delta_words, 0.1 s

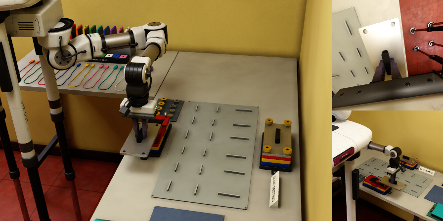R -115 821 1238, 0 100 -1, -97 0 23, 16. Base. Camera 929, -2 51 86, 100 4 0

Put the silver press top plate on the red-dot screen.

R right 12 up 5 away 52 tipaway 0 close 16 B500500500
